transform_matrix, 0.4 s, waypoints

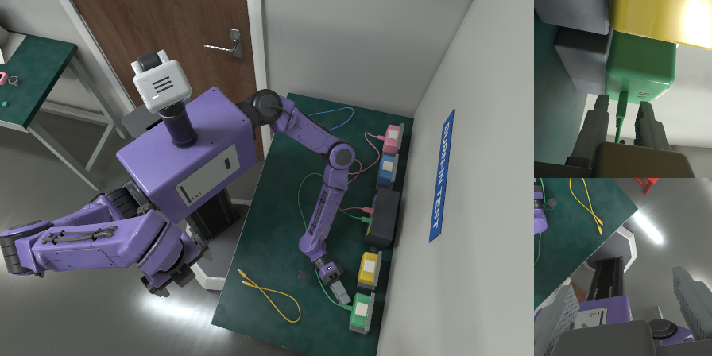R 378 -195 630, 0 0 -100, 0 -100 0, 94. L 612 114 61, 98 -22 0, 1 1 100, 28. Base. Camera 625 -149 1381, -35 25 -90, 65 76 -5
right matrix: 1.000 0.002 0.001 0.378 0.002 -1.000 0.001 -0.195 0.001 -0.001 -1.000 0.630; gripper: 0.094
left matrix: 0.222 0.006 0.975 0.612 0.975 0.005 -0.222 0.114 -0.007 1.000 -0.005 0.061; gripper: 0.028
base: 0.000 0.000 0.000

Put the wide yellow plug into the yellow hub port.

right matrix: 1.000 0.002 0.001 0.377 0.002 -1.000 0.001 -0.195 0.001 -0.001 -1.000 0.630
left matrix: 0.259 0.125 0.958 0.570 0.959 0.087 -0.270 0.114 -0.117 0.988 -0.097 0.107
